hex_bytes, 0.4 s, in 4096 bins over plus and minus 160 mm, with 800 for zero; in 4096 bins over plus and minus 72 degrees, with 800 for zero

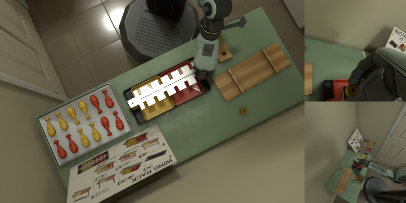R 189 1010 256, 0 100 0, -16 0 -99, 21, tips 19 36 149, 31 77 150, 8 76 150, -13 51 68. Base. Camera 2028, -1 99 12, 100 1 0

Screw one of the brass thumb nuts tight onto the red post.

80B7FC801804803B49F22800800800800800800800800800800800800800800800
